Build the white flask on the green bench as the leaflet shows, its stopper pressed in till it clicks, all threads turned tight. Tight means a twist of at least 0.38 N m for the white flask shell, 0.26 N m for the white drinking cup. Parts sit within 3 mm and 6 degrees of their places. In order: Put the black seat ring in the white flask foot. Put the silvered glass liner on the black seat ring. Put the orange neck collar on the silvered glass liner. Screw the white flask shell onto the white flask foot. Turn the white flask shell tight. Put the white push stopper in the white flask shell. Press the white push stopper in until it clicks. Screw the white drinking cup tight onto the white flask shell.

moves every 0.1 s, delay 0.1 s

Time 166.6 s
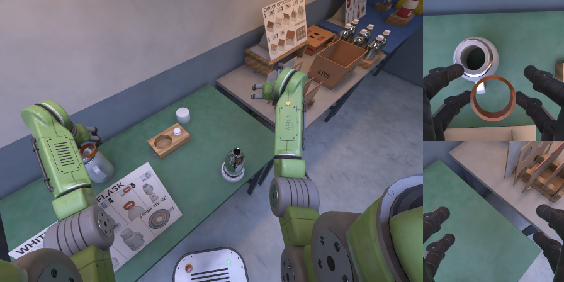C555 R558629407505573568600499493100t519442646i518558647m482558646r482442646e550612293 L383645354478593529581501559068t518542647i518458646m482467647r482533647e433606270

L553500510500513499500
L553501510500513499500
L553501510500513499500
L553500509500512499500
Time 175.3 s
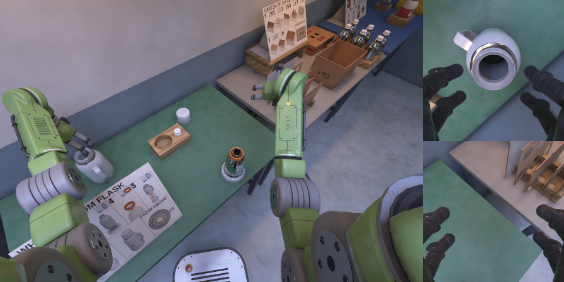C555 R558630407505573568600499493100t519442646i518558647m482558646r482442646e550612292 L366655355500600500401500516069t518542647i518457646m482457647r482543647e413599292

hold
hold
hold
hold
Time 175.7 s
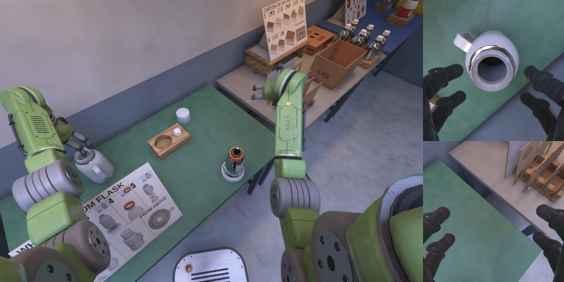C555 R558630407505573568600500493100t519442646i518558647m482558646r482442646e549612292 L365654355500600500401500516069t518542647i518457646m482457647r482543647e411598293

L502500500
L502500500
hold
hold
L502508499t500499500i500501500m500501500r500499500
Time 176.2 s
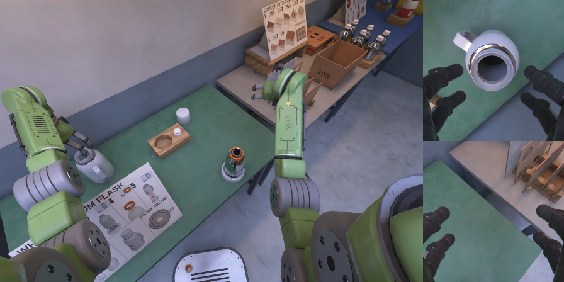C555 R558630407505573568600500493100t519442646i518558647m482558646r482442646e550612292 L366655356500600500401500516069t518542647i518457646m482457647r482543647e411598293

L501517499
L501521499
L501520499
L501517499
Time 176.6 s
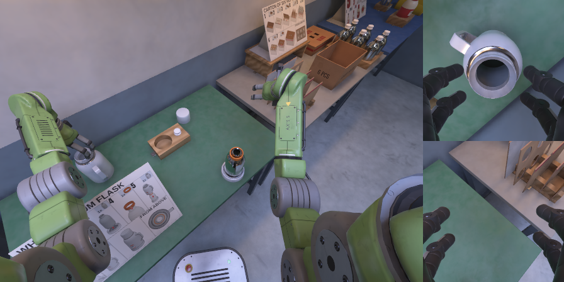C555 R558630407505573568600500493100t519442646i518558647m482558646r482442646e550612292 L366662356500600499401500516068t518542647i518458646m482458647r482542647e411601293

L501511498
L501505498
hold
hold
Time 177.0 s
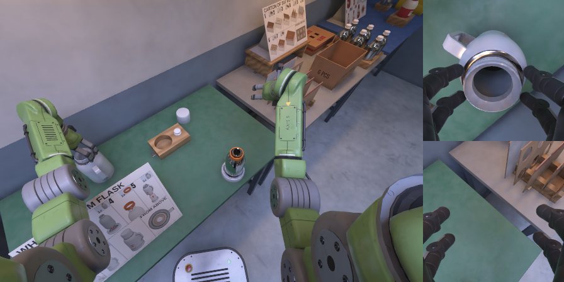C555 R558630407505573568600500493100t519442646i518558647m482558646r482442646e550612292 L366667356500600500401500516068t518542647i518458646m482458647r482542647e411603293

L501499499
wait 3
L501498498
hold
hold
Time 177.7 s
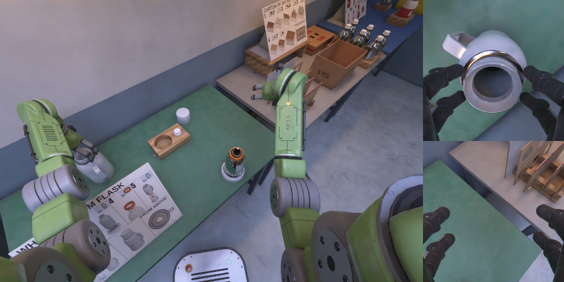C555 R558630407505573568600500493100t519442646i518558647m482558646r482442646e550612292 L366667355500600500401500516068t518542647i518458646m482458647r482542647e411603293

hold
Lt500494500i500506500m500506500r500495500
Lt500489500i500511500m500511500r500489500
Lt500488500i500512500m500512500r500488500
Lt500498499i500504499m500504499r500496499
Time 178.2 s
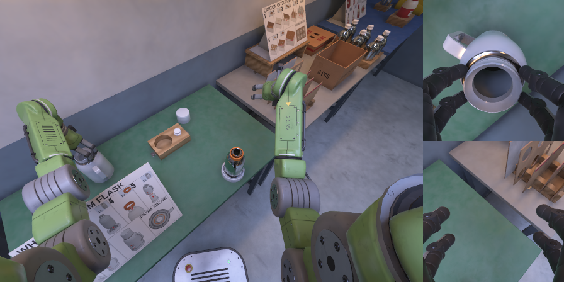C555 R558630407505573568600500493100t519442646i518558647m482558646r482442646e550612292 L366667356500600500401500516057t518536647i518463647m482463647r482536647e411603293

Lt500486496i500521495m500521495r500482495
Lt500474492i500538487m500538487r500465488
Lt500467489i500545482m500546481r500456482
hold
R507498496500502500500 L503491499500499500500t499469489
R518497492500505500500 L508476501500498500500
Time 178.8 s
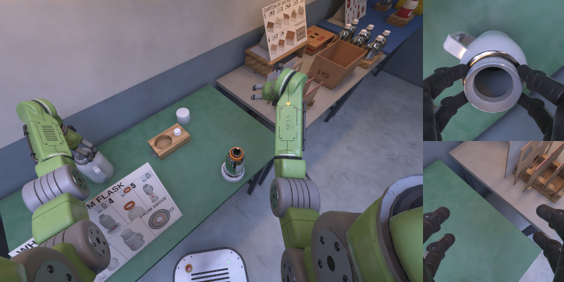C555 R559630407505573568600500492100t519442646i518558647m482558646r482442646e550612292 L366666355501600500401501516052t519533646i518465646m482465646r482534646e411603293

R531495489500507500500 L520468503500495501500m500542482r500460483
R541495488500508500500 L536468505500490501500m500542483
R546495489500508500500 L548473506500487500500
R546494492500508500500e506500502 L552477508500486500500e524496500
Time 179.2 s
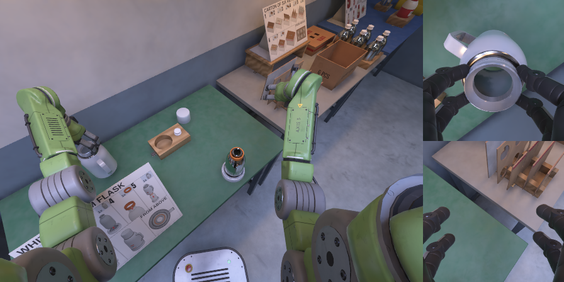C555 R573628403513573567598499482100t519442646i518558647m482558646r482442646e553612290 L377655357500600500400500505051t519533646i518466646m482466646r482532646e417602292

R538495496500507500500 L553480509500486500500
R529497500499505500500 L553481509499485499500
R518498501499503500500 L551481508499485499500
L551480508500485499500
